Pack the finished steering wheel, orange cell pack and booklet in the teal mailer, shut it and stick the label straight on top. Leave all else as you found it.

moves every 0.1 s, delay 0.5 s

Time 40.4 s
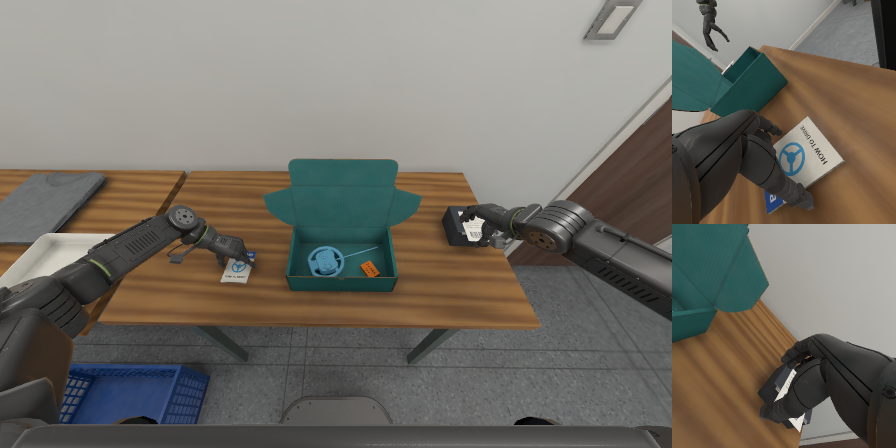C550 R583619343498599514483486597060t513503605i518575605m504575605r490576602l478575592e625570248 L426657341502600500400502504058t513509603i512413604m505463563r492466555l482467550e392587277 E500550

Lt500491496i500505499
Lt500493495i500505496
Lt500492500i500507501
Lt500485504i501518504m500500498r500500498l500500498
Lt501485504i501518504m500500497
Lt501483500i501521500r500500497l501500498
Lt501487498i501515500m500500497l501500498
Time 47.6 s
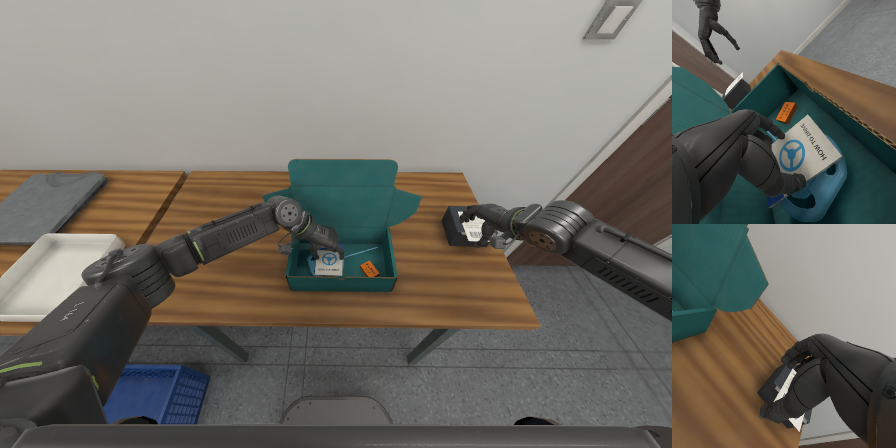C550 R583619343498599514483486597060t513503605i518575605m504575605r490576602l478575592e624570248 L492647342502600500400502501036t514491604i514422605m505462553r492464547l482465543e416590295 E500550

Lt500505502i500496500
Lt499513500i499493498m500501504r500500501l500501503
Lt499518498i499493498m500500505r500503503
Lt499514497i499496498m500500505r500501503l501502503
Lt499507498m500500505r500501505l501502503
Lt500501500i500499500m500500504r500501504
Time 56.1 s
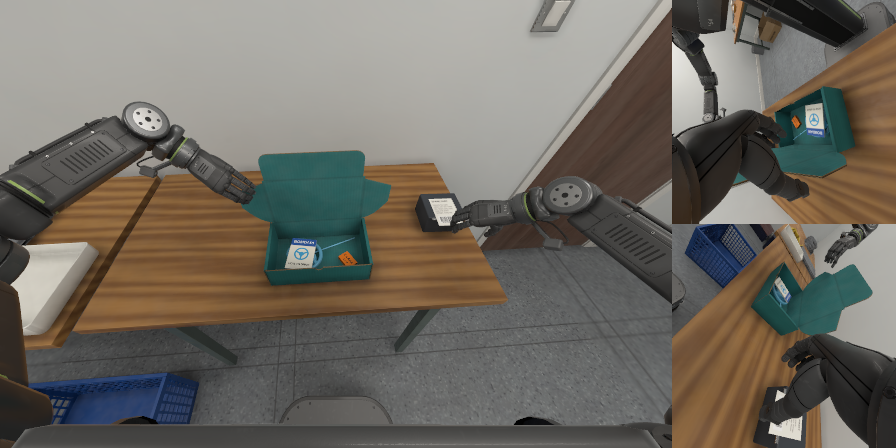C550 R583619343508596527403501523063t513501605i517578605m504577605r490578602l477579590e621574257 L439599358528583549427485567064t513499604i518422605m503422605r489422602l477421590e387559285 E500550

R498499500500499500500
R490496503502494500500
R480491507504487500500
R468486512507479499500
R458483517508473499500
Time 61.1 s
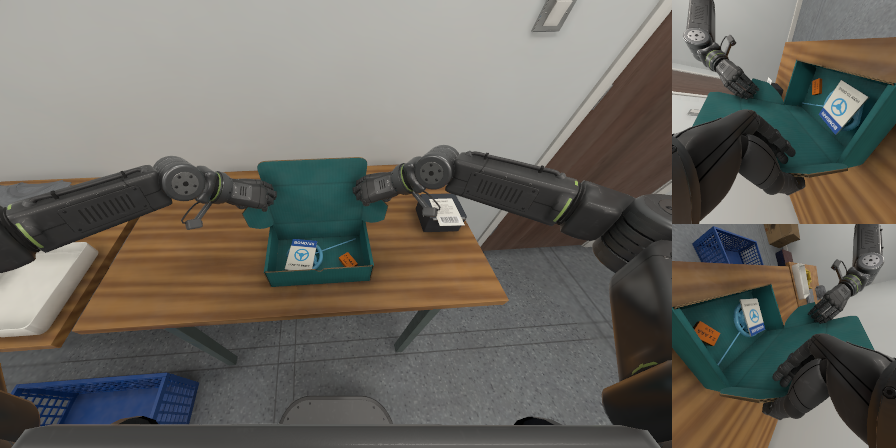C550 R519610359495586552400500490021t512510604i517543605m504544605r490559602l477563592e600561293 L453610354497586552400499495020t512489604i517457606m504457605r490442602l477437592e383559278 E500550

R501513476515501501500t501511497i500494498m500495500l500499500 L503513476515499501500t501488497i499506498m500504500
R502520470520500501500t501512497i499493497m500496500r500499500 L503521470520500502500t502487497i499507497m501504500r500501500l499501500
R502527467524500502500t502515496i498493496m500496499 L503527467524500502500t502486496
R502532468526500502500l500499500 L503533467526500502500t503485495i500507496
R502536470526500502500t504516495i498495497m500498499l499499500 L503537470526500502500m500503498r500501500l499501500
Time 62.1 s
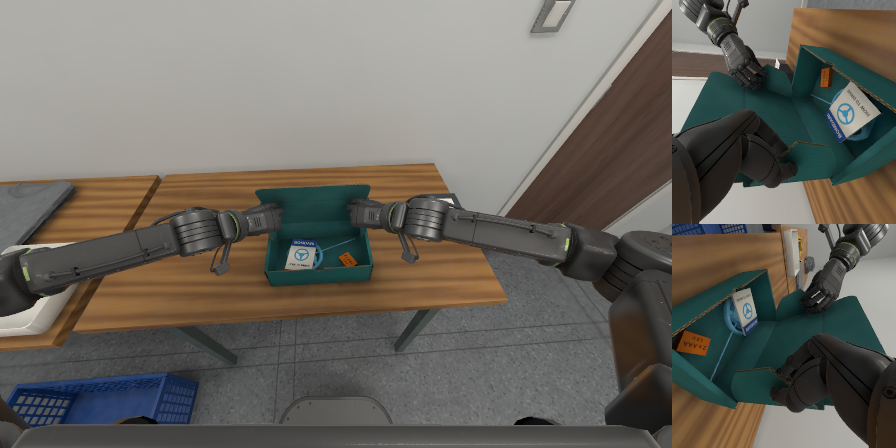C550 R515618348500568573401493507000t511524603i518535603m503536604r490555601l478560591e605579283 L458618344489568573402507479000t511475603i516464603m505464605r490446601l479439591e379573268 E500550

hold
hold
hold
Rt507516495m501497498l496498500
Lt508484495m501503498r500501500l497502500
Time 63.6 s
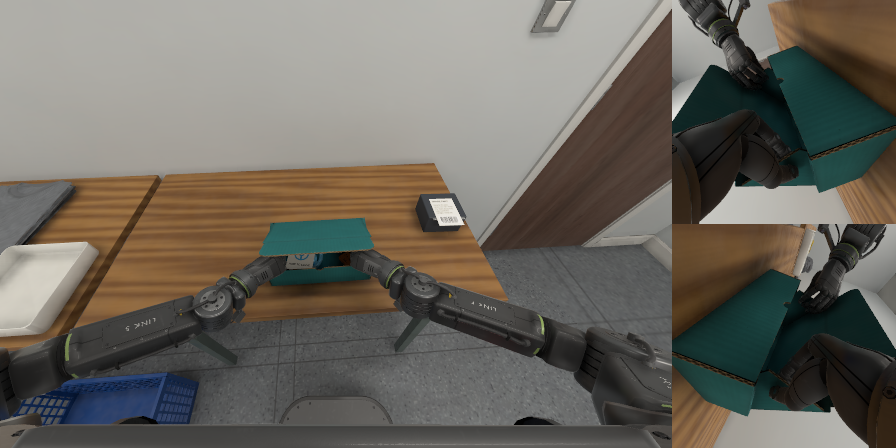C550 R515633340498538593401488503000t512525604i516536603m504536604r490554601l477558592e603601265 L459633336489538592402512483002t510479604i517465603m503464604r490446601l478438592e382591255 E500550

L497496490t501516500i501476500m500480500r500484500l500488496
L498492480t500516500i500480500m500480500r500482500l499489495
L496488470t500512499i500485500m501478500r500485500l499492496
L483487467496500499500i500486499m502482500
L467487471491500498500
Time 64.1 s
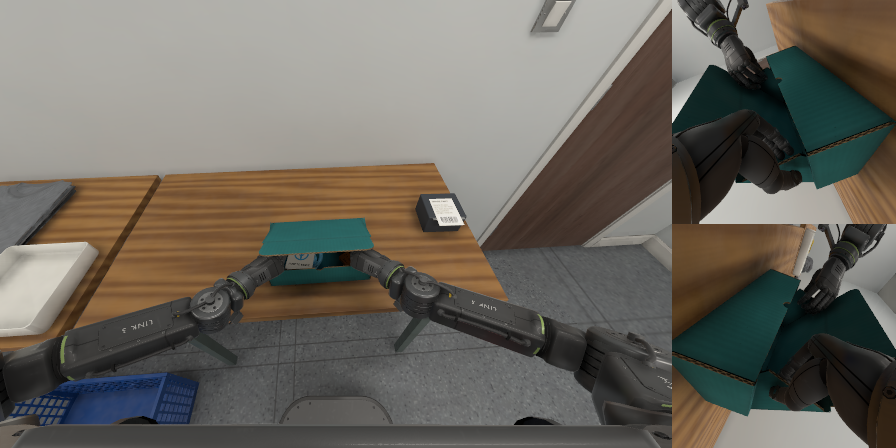C550 R515633340499538593401488503000t512525604i516535603m504536604r490554601l477558592e603601265 L457633335488538592402511483035t512491604i517444605m502443605r489432602l477426592e382590254 E500550

L455488484484498495500i500495499m501496500
Rt507516495i500492496m500496498l495498500 L452488498479494493500
L461485512474487489500
L473482521470481486500
L486480528468476484500
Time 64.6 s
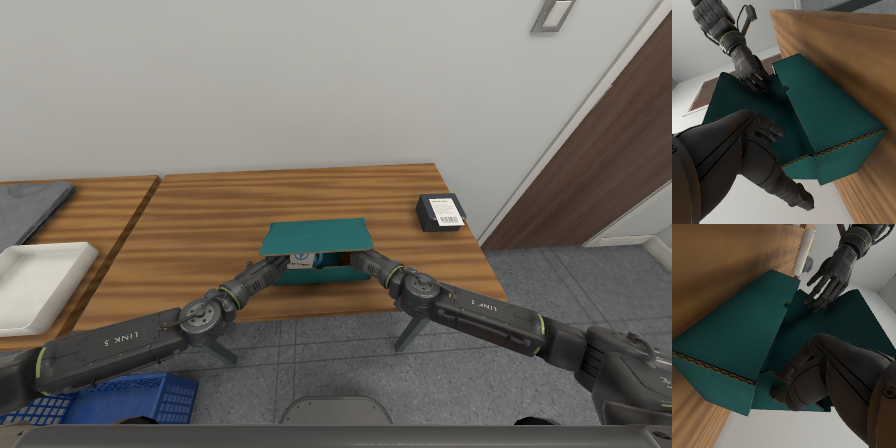C550 R515633340499538592401488503000t512525604i516535603m504536604r490554601l477558592e603601265 L454630327488540591402511482081t513510603i518414605m503412606r489410603l477414587e376582248 E500550

L493479531466475484500
L498480532465474484500
L501481532464475483500
Rm500496497l497498500 L505483531465475483500
L508485531465475483500
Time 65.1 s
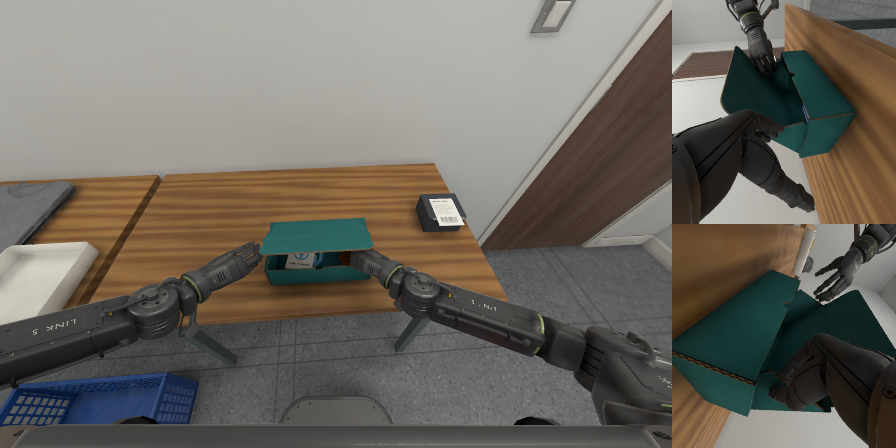C550 R515633340499538593401489503000t513524604i517535603m505535604r490554601l477557592e603601265 L439625328484567572408515465081t513511603i518411604m504411605r489410603l477414587e372567248 E500550

L514488532465474483500
Rm501498499 L520492534465474484500e532509557
L530497535466474484500
L539503535466474484500
Rt505516495m501496498 L545508534466474484500
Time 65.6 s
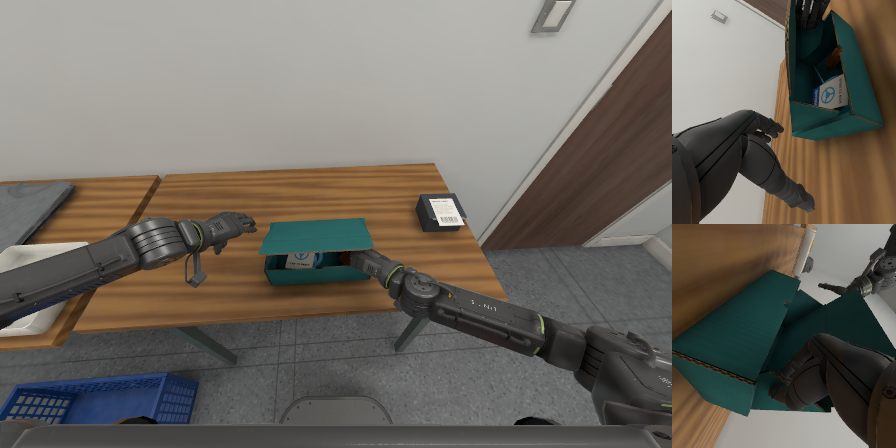C550 R515633340499538593401489503000t514524604i517535603m503535604r490554601l477556592e603601265 L437619340483595528430509429081t513510603i518411604m504411605r489410603l477413586e376569262 E500550

L549513532466473484500e556509553
L551515530466473484500e558500550
Rm499495496 L552517529467474485500e561497545
L553518526470475486500e564500540
L555520520474478488500
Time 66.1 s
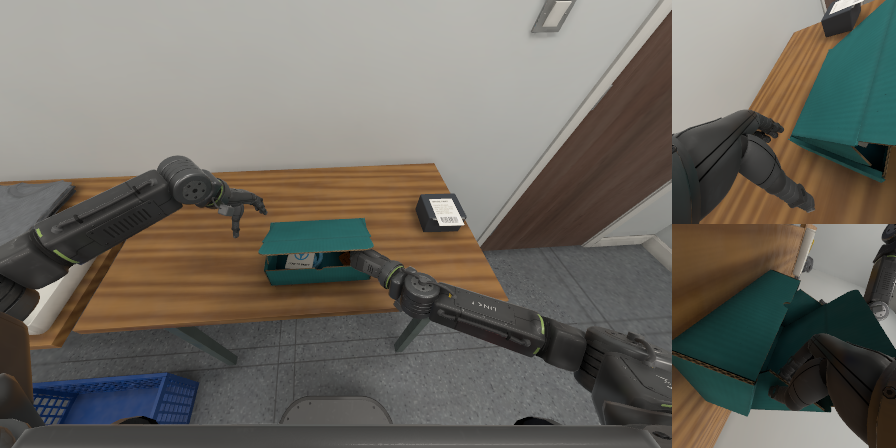C550 R515633340499538592401489503000t514525604i517535603m504536604r490554601l477555592e603601265 L447618352504598479458483411081t513510603i518411604m504411606r489410603l477413586e391574284 E500550

Rm500496498l498500500 L557523511480482491500
L555526502485487493500
L542524496
L527519493496496498500
L512512494
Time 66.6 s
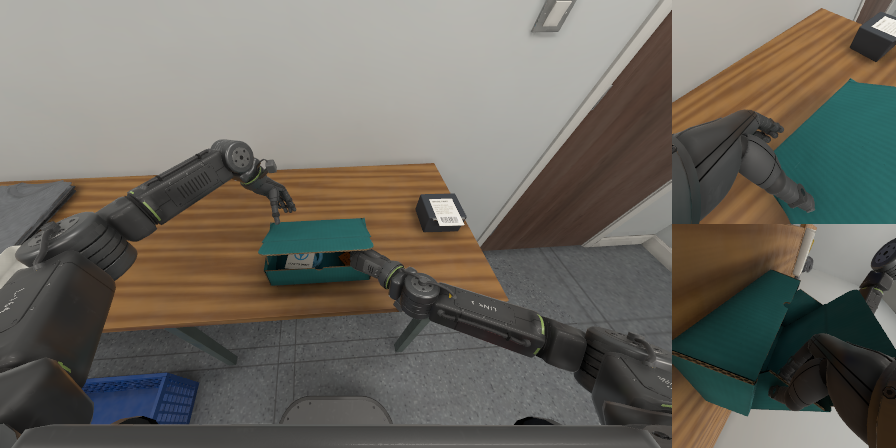C550 R515633340499538592401488503000t513525604i517535603m504535604r490554601l476555592e603601264 L468624362536575445481449416081t513510603i518411604m504411605r489410603l477413586e414575301 E500550

hold
hold
L500500498
hold
Lr500500499
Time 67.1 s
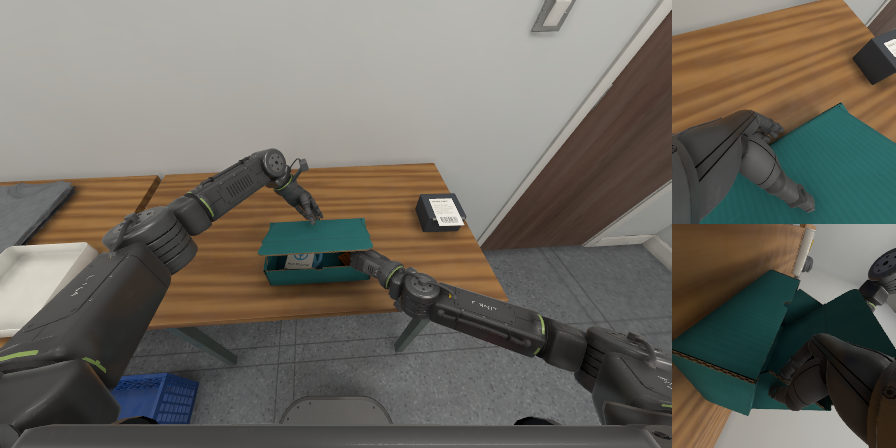C550 R515633340499538592401488503000t513525604i517535603m504536604r490554601l477556592e602601264 L486632363550562440488436424081t513510603i518411604m504411605r489410603l477413586e427580304 E500550

Rt503512497i499494497m500497498l499500500
R502502500t501504499i500498499m500499499
R502502500500500500500t500499500i499501500m500501500r500501500l500501500
R503502500i498502501r500502500l500502500
R504501500t501499500i499502501m500502500r500503500l500503500 Lr500500501
R504500499t501499500i500503501m500503500r500503500l500503500
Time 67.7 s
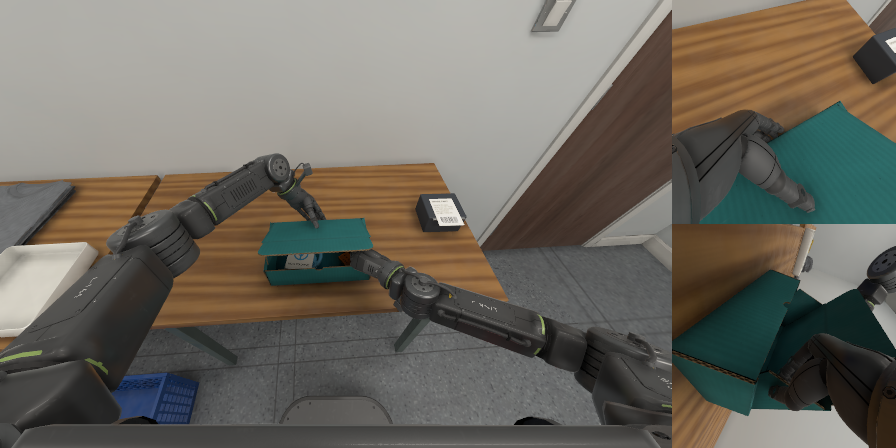C550 R515633340499538592401488503000t513524604i518535603m504536604r490554601l477555592e603601264 L486633362550562440488436424081t513510603i518411604m504410605r489410602l477413586e427580304 E500550

R504499499t501496500i500510502m500508501r500506500l500505500
R504499498t501490500i500519502m500521502r500511501l500509500
R504498496t500484500i500524502m500523502r500514501l500513500
R504494485t500483500i501526500m500521500r500516501l500514499
R506489474t499484500i501523499m500518499r500518500l500514497
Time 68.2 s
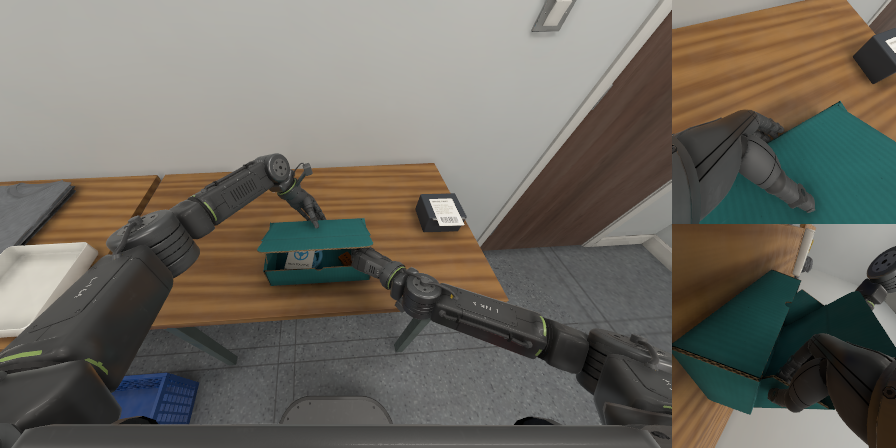C550 R516633340498538592401488503004t513521604i517538604m504538604r490557601l477558592e603601263 L486633362550562440488436424081t513511603i518411604m504410605r489410602l477413586e427580304 E500550

R515486468498500500500t500484499i501520499m500519499r500517499l500513495 Lt499499500
R528486469495499500500t500484497i500516500m499520500r500517496l500514493
R546489479491499500500t500484494i500517497m499520499r500517493l500514492
R558492489487499501500t500484491i500517493m500519495r500519489l499514490 L500500499501500500500t498499500
R553488499482502505500t498484488i500518490m500517491r500513492l498512489 L499501497504500499500
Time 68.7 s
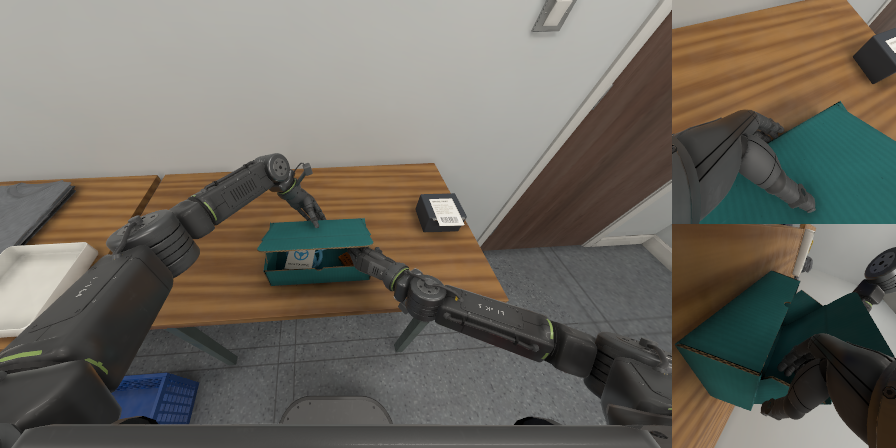C550 R518632336498538592401488503053t513501605i517568606m504567606r490578603l477576591e605599261 L486633362550562440488436424081t513511603i518411604m504410605r489410602l477413586e427580304 E500550

R539482504478506510500t499488491i500517489m500514490r500509493l498511488 L499502495509500499500
R519475506475509514500t500494494i500514490m500513490r500506495 L498504493513500498500t499498500
R500473505474511516500t501497496m500509493 L498505491517500497500t498497500
R477478500481511516500t501499498 L498506491519500497500t498496500
R456485493490510514500e484521523 L498506491520500497500t497496501
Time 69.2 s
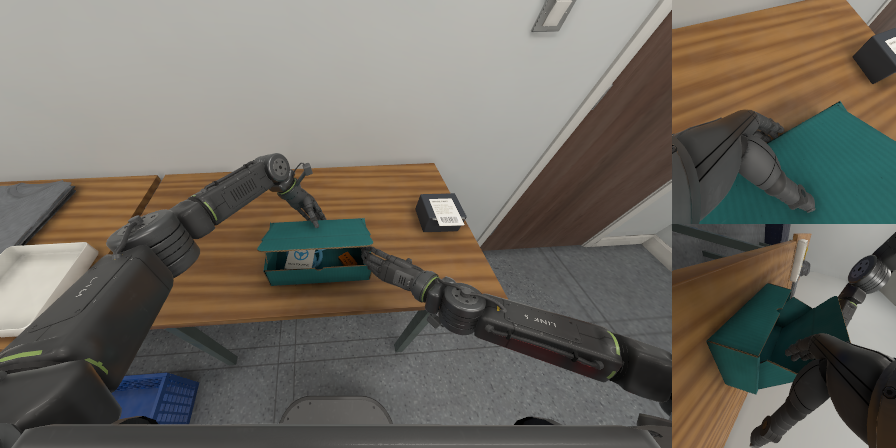C550 R534628329497550587401487504080t512476596i518596600m503597601r490605593l476598578e618585253 L486633362550563440488437423081t513511603i518411604m504410605r489410602l477413586e427580304 E500550

R440493487498508511500l499502497e472545524 L498507491520500496500t496496501
R431498483504507509500e461559522 L498507492521500496500t495496501e475508483
R427500481507507508500e451567519 L499508493520500496500t494497500
R426501480508507508500 L499507493519500497500
R425503480508507508500 L499507494516500497500t493497500
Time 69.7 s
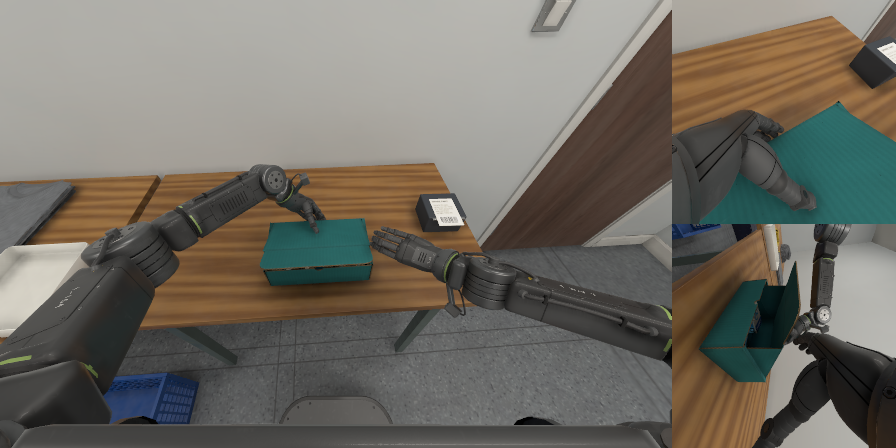C550 R533621330495571570407472522080t513469589i518610590m503610591r490611588l475603572e620577258 L486635361552572454487454412081t516510603i518411604m504410606r489410602l477413586e416583299 E500550

R425504481507507508500 L499505495513500497500
R428507486507506508500e427554499 L499504497509501498500t493498500
R432510490506506508500e430544496 L499503498507501499500
R442511495505505507500 L499502498
R453511497503504506500 Lt493498500
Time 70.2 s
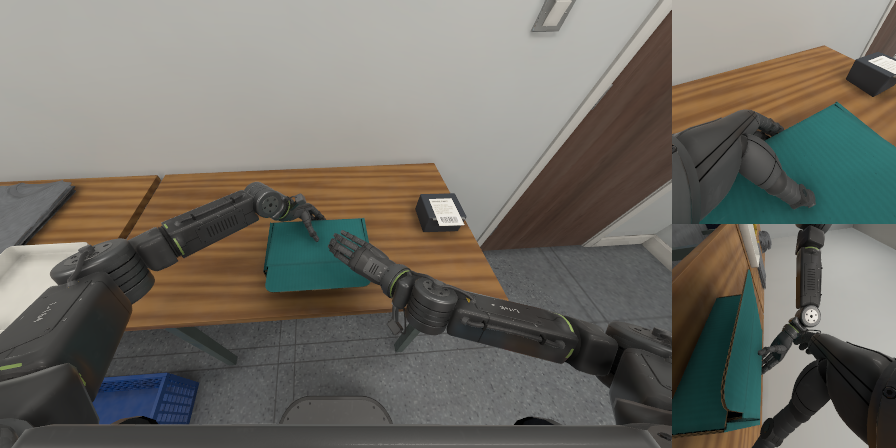C550 R506621323494566575413460528080t513469589i518610590m503611591r490611588l475603572e601601265 L486638359555579473486478404081t515508603i518411604m504410606r489410602l477413586e408586293 E500550

R470508499 Lt492498500
R484504499 L500503498501500500500t491498500
hold
Lt490498499
hold
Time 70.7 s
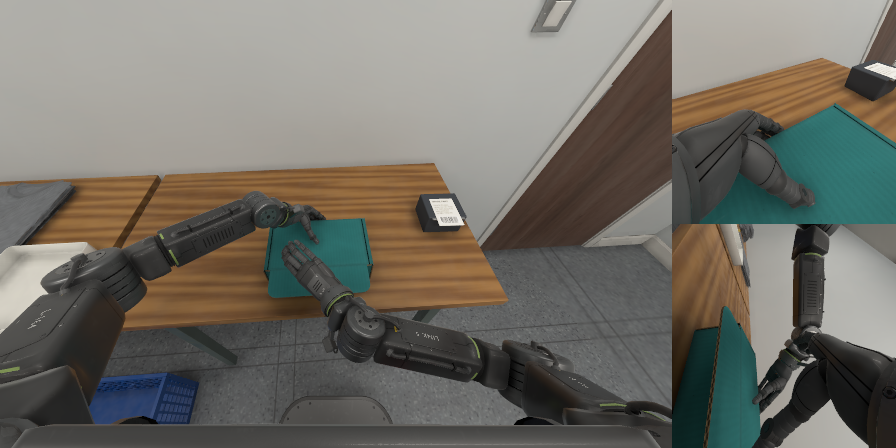C550 R481625320494560580420449532080t513469589i518610590m503611591r490611588l475603572e576619264 L486638359556580480485486402081t515507603i518411604m504410606r489410602l477413586e407587291 E500550

Lt489498499
R500500500
Lt489497500
hold
Lt488497500
Lt488498499
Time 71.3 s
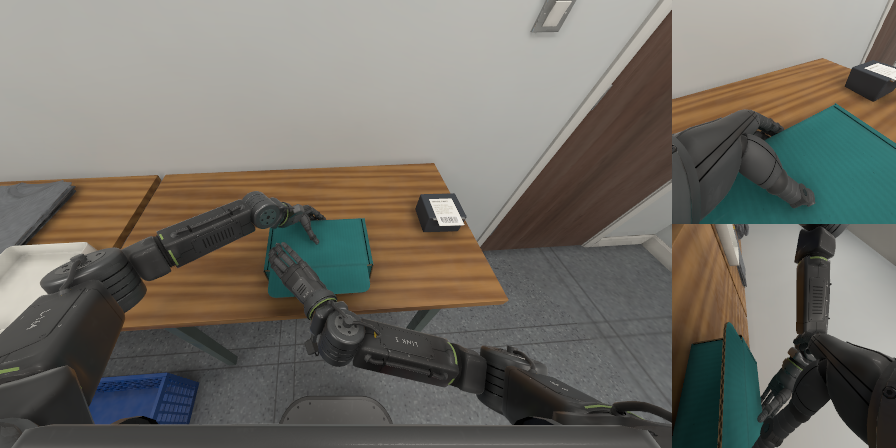C550 R477626320494559580421448532080t513469589i518610590m503611591r490611588l475603572e572620263 L486638359557580480485486402081t515507603i518411604m504410606r489410602l477413586e407588291 E500550

hold
Lt487498499
Lt487498499
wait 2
Lt488498499
Lt489498499
Lt489498498
R500504500501501502500 Lt490498499
R500512500502504505500 Lt493498499
R502521501502507509500 Lt496499499
R504527502501510513500 Lt494499499
R506529502500510514500 Lt498500499
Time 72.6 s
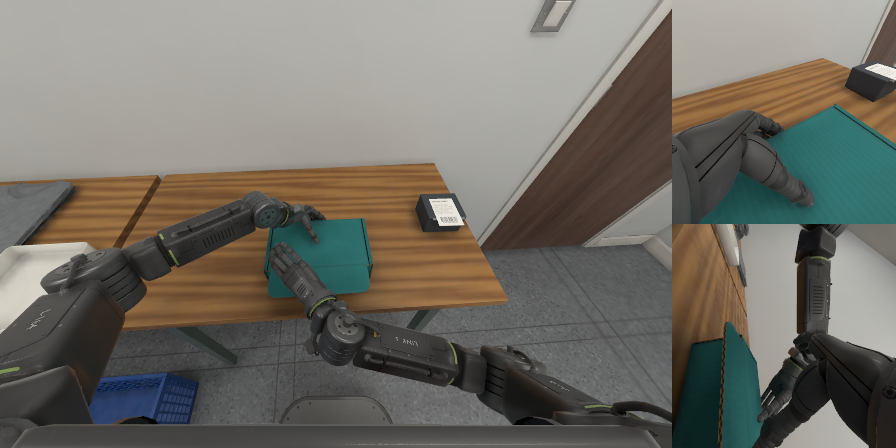C550 R477626320494559580421448532080t513469589i518610590m503611591r490611588l475603572e572620263 L486638359557580480485486402081t514507604i518411604m504410606r489410602l477413586e407588291 E500550

R507529502499509513500t502499500e493508479 Lt495499499
R506527502499507511500e494505485 Lt494499499
R504524502t506497499e496503491
R502518501t507497499e497502495 L500502499500500500500
R501512500t507498499 L499501498499501500500
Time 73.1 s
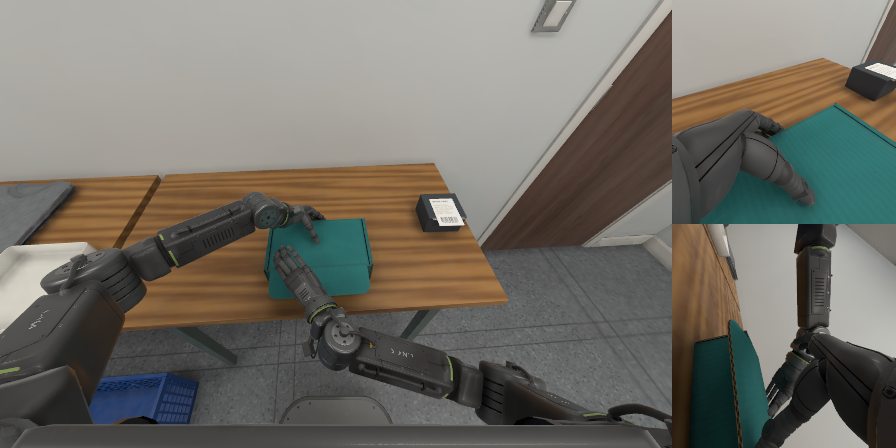C550 R478632321495557582431439538080t509470589i518610590m503611591r490611588l475603572e569624256 L486638359556580480485486402081t516507603i518411604m504410606r489410602l477413586e407588291 E500550

R501505501 L498500498495501501500
R500497502 L499498500491501502500
R500490504t500500499 L499496501487500503500
R500483506t499500499 L501494502483500503500t498500500
R500478508 L501493503481500503500t500503501l500499499
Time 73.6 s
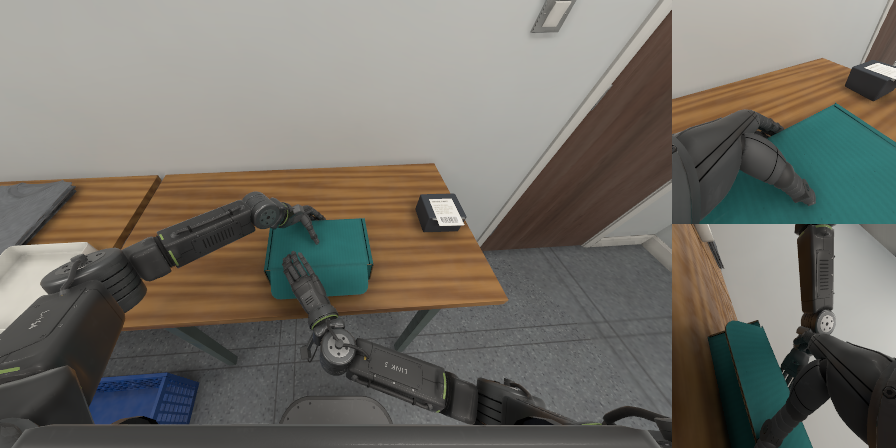C550 R479641322494558581439433543080t514468589i518610590m503611591r490611588l475604572e568625252 L486638359556580479485485402081t516507603i518411604m504410606r489410602l477413586e407588291 E500550

R500475509 L503492503480500503500t501504501
R500473512t494501500 L503492503480500503500t500503500i500503501r500501500
R500473514t493501501 L503493503480500503500t502502500m499504500
R500475516 L503494503480500503500r500503500
R499477517t492501501 L503494503481501503500i500504502m499506501r500504501l499499499
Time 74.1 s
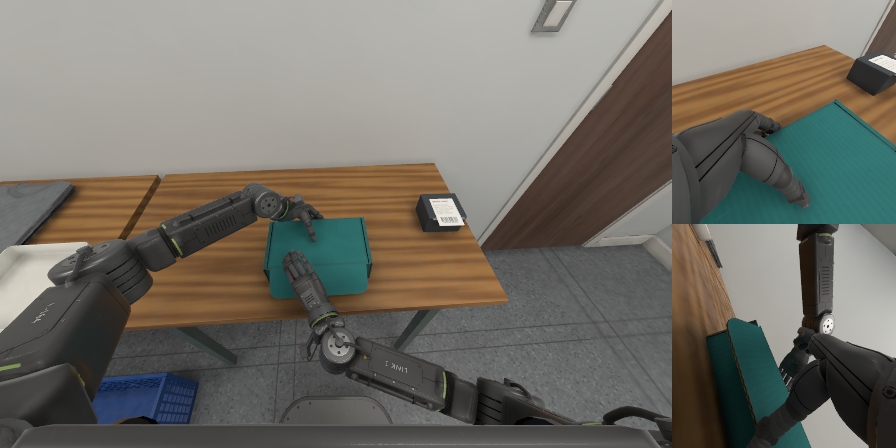C550 R479638323494558581440433544080t518468588i518610590m503611591r490611588l475604571e568625252 L485637360554577466486469406081t511507603i518409603m504408605r489409602l477412586e411585295 E500550

R499480519t492501501 L503494503483501503500r500505501l499498499
R499484521 L503495503485500503500i500504502m500507502r500506502
R499488523e497493521 L503496502488500502500m500507502
R499493523e497493520 L502497501491500501500m500507501r500505502
R499496523 Lm500506501r500505502l500501500
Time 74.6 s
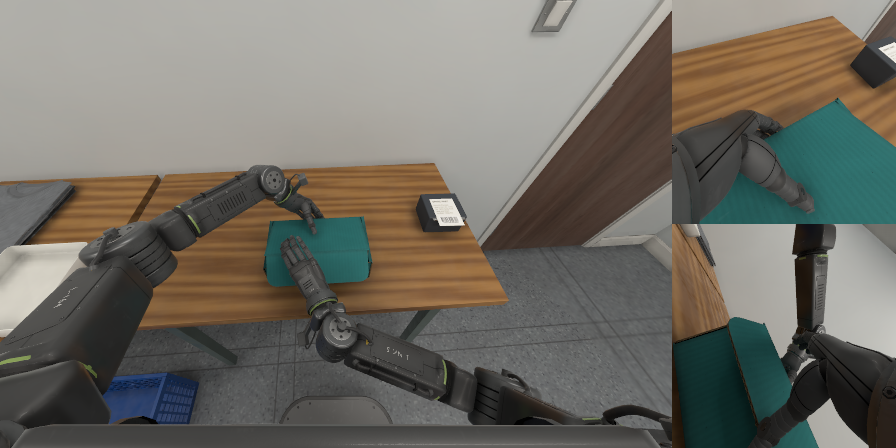C550 R479628327495558581440433544080t515468588i518610590m503611591r490611588l474604571e567624256 L485634362551568447487445417081t513511603i518409604m503407604r489407601l477414587e421582301 E500550

R499499521t498501500 L501498498m500506501
R499500517 Li500499500
R499501513t499501500 Li500498499l500501501
Rt499501501
Rt500501501 Lr501504500
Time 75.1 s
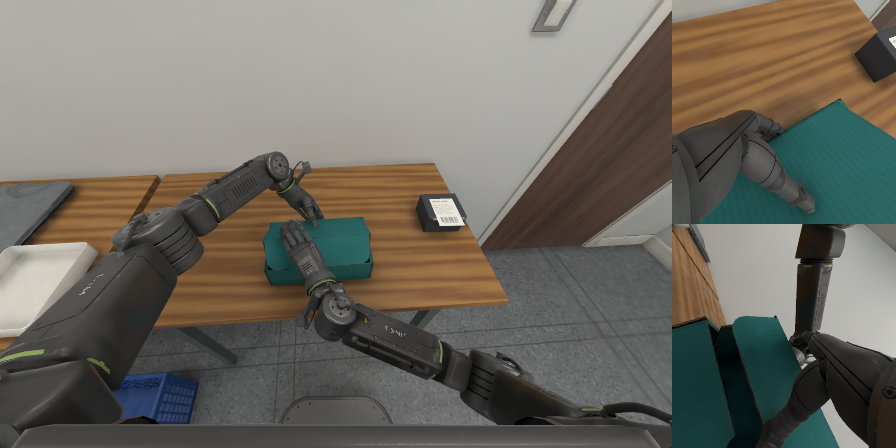C550 R479625335495558581440433544080t510469589i518610590m503611591r490611588l474604571e566622262 L486633363550560437488433427081t513511603i518413605m503410605r489409602l476412585e430579305 E500550

R500499502 Lt499499500l500499500
Lm500503501
Lt499498501r500502501
Lm500503500
Rt500501501 Lm500503500
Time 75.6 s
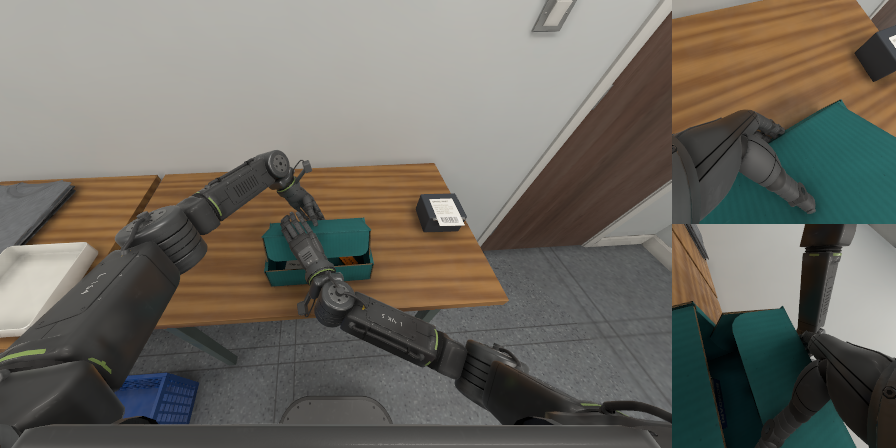C550 R478625340494558581440433543080t511469589i518610590m503611591r490611588l474605570e564621265 L486633363550559436488432428081t513511603i518414605m503412606r489411603l476413586e431579305 E500550

Lm500502500r500502500
L501500497502500500500r500501500
L501501496505500500500
R501499499 L500502494508500499500
L500503493511500498500m500501500r499501501
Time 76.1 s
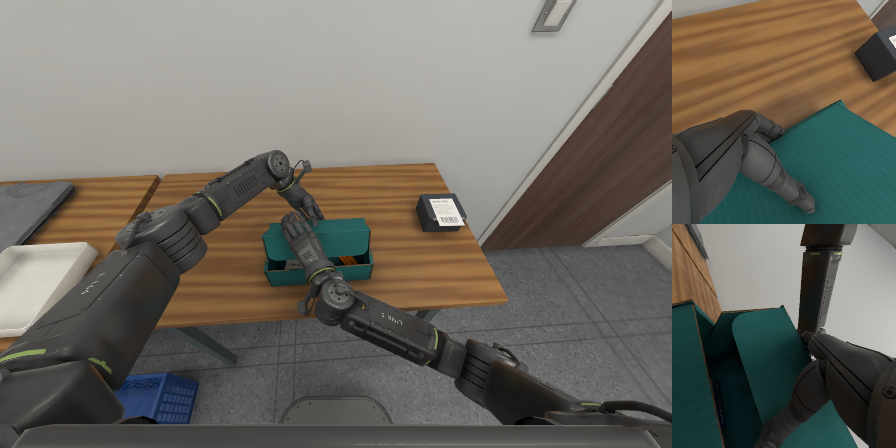C550 R478625340494558581440433543080t512469589i518610590m503611591r490611588l474605570e564621265 L486633363550559436488432428081t513511603i518414605m503412605r490411602l477413586e431579305 E500550

R500499498 L500503492513500498500r499499500
R500498498 L500504491514500498500e473505488
R500498497 L500504491515500498500t497498500m501500500
R501497494t497501501 L499505491517500497500m500499500r500499500
R501495490 L499506491518500497500t496499500i500496499
R502491484 L499508491520500496500t495499500i500496498
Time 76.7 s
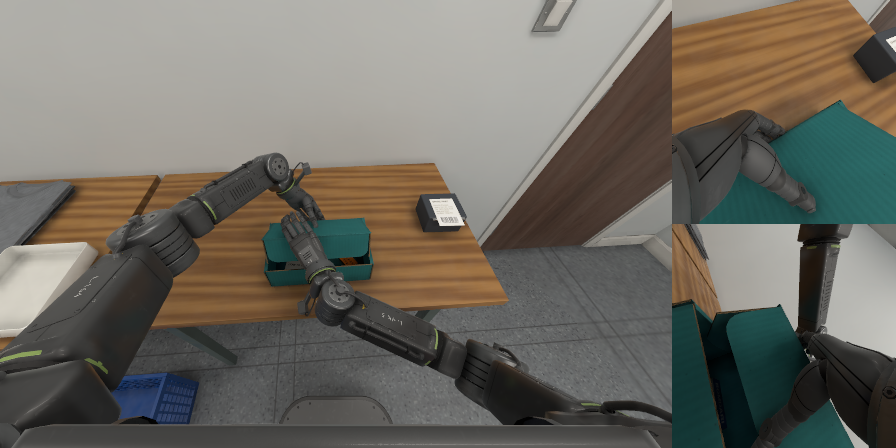C550 R478625340494558581440433543080t514469589i518610590m503611591r490611588l474605570e565621265 L486633362550564441487438422081t514511603i518414605m503412605r490411603l476413586e424581303 E500550

R502488477t496501501 L499509491522500496500
R502485471t498500501 L499508492523500496500t494500500i500499500
R502484470t501500500e506503491 L500508493522500496500t494500499
R502484473t502499499e504502493 L500507493519500497500
R502487479e503501496 L500505495515500497500
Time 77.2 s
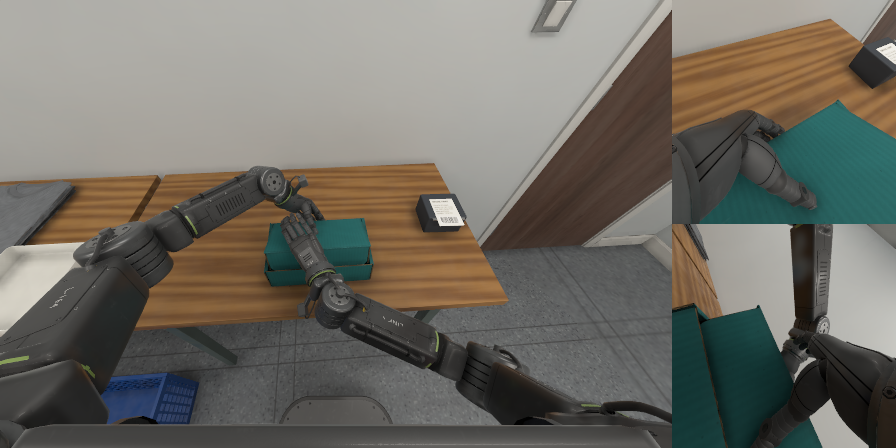C550 R478625338494558581440433543080t513469589i518610590m503611591r490611588l474605570e565622264 L485635360552573456486456411081t516509604i518412605m503411605r489410602l476413586e414583297 E500550

R502491486 L500504496510500498500
R501494492
L501500499t496500500
L500494501
L499486503502500500500t496500500
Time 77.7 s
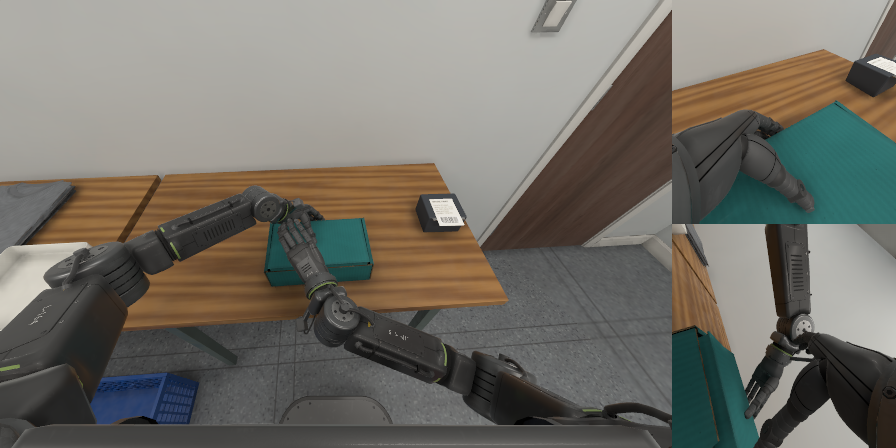C550 R479619328494557582439433543080t512469589i518610590m503611591r490611588l474605570e567623260 L485638359555580477485482403081t512510603i518410604m503411605r489410602l476413586e407587291 E500550

L496476504t497500500
L495473504t501501500
L496480502t503501500
Lt503500500
Lt502500500
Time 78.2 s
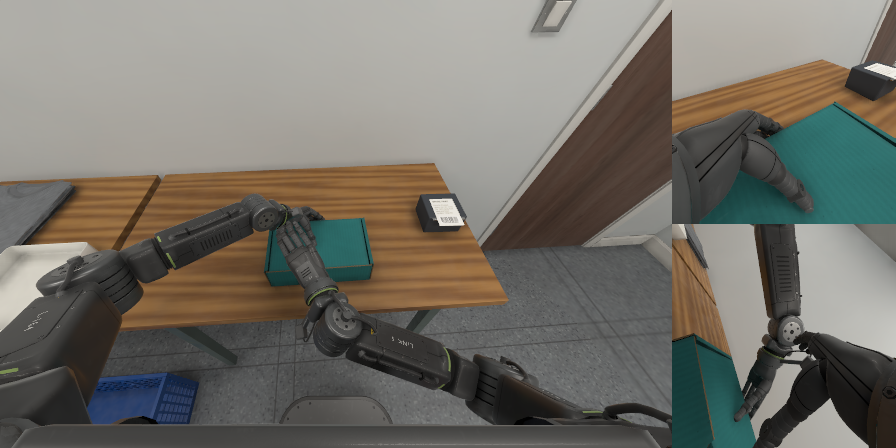C550 R479617326494558582439433543080t512469589i518610590m503611591r490611588l474605570e567623260 L485638359557580481485488402081t511510603i518410604m503411605r489410602l476413586e406587290 E500550

L500498499
hold
hold
hold
L501499499
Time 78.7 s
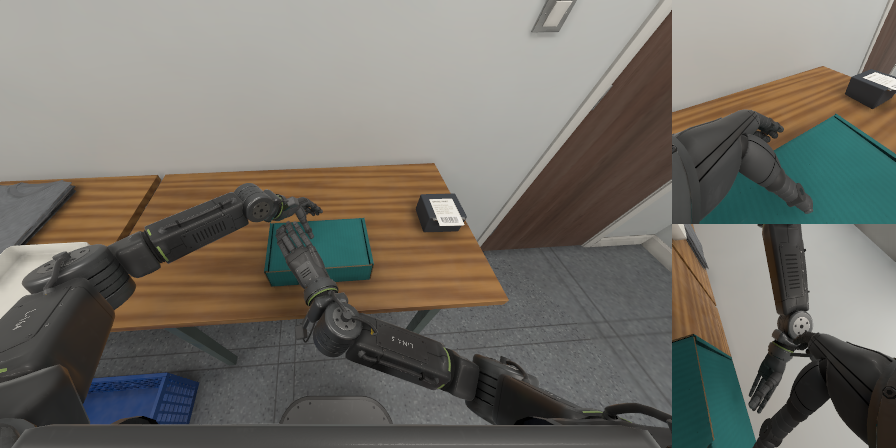C550 R479617326494558582439433543080t512469589i518610590m503611591r490611588l474605570e568623260 L484631360557581483485490402081t512510603i518410604m503411605r489410602l476413586e404585290 E500550

R502500499 L502499499
hold
hold
R501499499
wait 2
Rt500501501i500498501m500499501r500499501l501498502 L497498499502506501500t500496501i500504501m500501500r500501500l500501501
Rt500506506i500493506m500493506r500493506l502494507 L493497499505512503500t500488501i500509501m500506500r500507500l500506503
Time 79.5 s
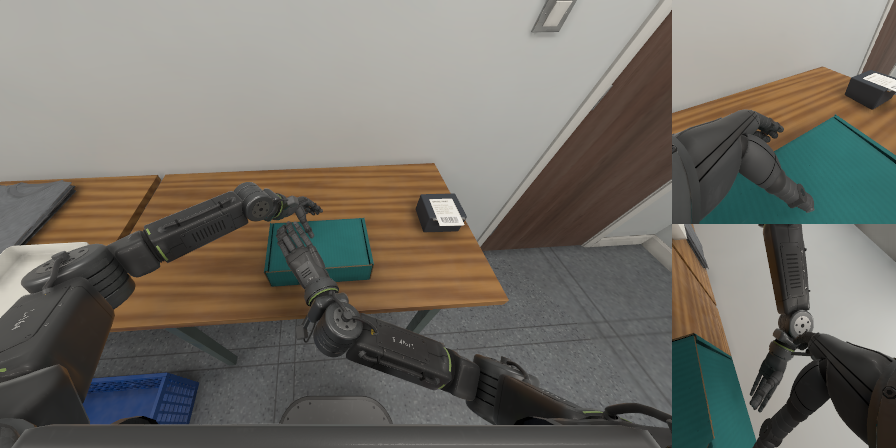C550 R480617326494558582439433543080t512469589i518610590m503611591r490611588l474605570e568623260 L484631360557581483485490402081t512510603i518410604m503411605r489410602l476413586e404585290 E500550

Rt500511509i500488509m500488509r500488509l502490510 L488495499508519505500t500484501i500514501m500512500r500512500l500510504
Rt500511508i500488509m500488509r500488509l501489510 L484495499511524507500t500486500i500513500m500512500r500511500l500508504
Ri500487508m500488508r500488508l500489508 L482493499512527508500t500488500i500512500m500512500r500511500l500507503e496490502
Rt500504502i500488506m500488506r500488506l500491506 L481493499513529508500t500494500i500510500m500512500r500511500l500509501
Rt500504502i500487505m500488504r500487504l500490506 L481493498513530508500t500495500i500505500m500507500r500510500l500507501
Rt500506503i500489503m500488502r500488502 L481493498513531508500i500503500m500505500r500505500l500504500
Rt500507504m500489501r500489501l500495503 L481493498513531509500t500495500i500502500m500501500r500503500l500502500
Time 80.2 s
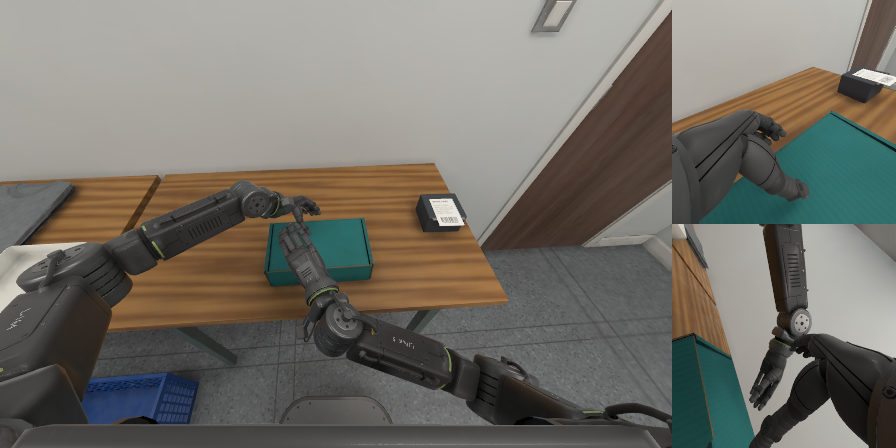C550 R480617326494558582439433543080t512478597i518599598m503600599r490601596l476595581e568623260 L481630360550584479469495405060t512495604i518425605m503421605r489421602l477422590e403583290 E500550

Rt500507503i500491500m500488500r500488500l501494503 L481493498513531509500t501483498i500509499m500504499
Rt500510503i500488500m500488500r500489500l500490503 L481493498513530509500t500496500i500503500m500502500
Rt500511502i500489500m500488500r500489500l500489502 L481493497513530508500t500504500i500498500m500501500
Rt500512501i500488500m500489500r500489500l500492501 L480493497514530508500
Rt500512500i500495500m500495500r500495500l500496500 L480494497514530508500
